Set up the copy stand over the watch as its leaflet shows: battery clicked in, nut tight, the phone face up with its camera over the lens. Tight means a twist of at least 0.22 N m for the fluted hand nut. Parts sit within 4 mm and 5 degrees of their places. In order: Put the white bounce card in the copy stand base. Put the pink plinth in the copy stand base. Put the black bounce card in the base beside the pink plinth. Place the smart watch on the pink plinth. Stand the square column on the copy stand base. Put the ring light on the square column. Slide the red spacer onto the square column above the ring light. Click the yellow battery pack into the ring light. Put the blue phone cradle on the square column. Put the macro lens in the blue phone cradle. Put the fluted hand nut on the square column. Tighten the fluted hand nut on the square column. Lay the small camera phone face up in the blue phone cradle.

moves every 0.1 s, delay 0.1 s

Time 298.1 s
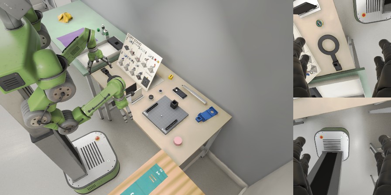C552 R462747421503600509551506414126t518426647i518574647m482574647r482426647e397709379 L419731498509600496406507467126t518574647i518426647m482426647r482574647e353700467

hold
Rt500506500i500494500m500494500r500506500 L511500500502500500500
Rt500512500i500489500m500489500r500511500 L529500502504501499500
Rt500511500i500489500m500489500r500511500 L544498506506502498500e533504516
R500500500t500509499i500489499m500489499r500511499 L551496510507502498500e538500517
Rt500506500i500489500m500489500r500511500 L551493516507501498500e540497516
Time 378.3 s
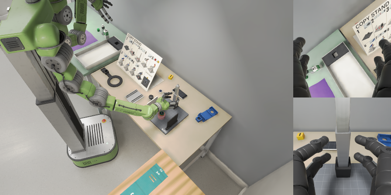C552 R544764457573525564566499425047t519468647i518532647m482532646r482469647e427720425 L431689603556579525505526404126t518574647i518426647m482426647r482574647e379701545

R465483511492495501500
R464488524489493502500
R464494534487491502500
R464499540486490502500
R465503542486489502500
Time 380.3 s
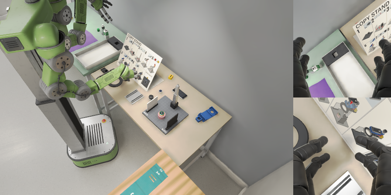C552 R467778523514583555597478507049t519467647i518533647m482533646r482467647e402715436 L431689603556579525505526404126t518574647i518426647m482426647r482574647e379701545

R451507524493484504500
R450506522494484505500
R450504522494484505500
R451502522494484505500
R451502524494483505500
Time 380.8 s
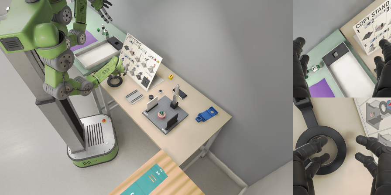C552 R442782535494589545592488536049t519467647i518533647m482533646r482467647e404714443 L431689603556579525505526404126t518574647i518426647m482426647r482574647e379701545

R453502525495483506500
R460502525496485505500
R468502523497488505500
R482500515
R493499505500498502500
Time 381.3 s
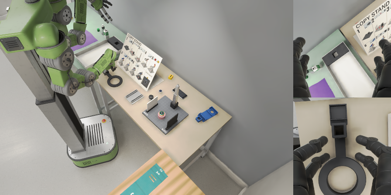C552 R420783548477592532580499560049t519467647i518533647m482533646r482467647e406710457 L430689603556579525506526404126t518574647i518426647m482426647r482574647e379701545

hold
hold
hold
hold
R500500500
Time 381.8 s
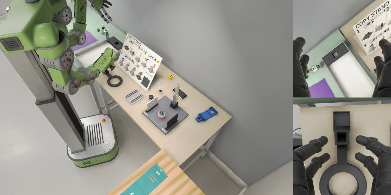C552 R418783550474591532579500562049t519467647i518533647m482533646r482467647e406710459 L431689603556579525505526404126t518574647i518426647m482426647r482574647e379701545

R501500499
hold
R500499499
hold
hold
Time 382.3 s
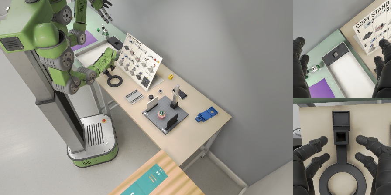C552 R418784550474591532579500562049t519467647i518533647m482533646r482467647e407710459 L430689603556579525505526404126t518574647i518426647m482426647r482574647e379701545

R498510499
R497520499501500499500
R498524498
R499521498
R499512499
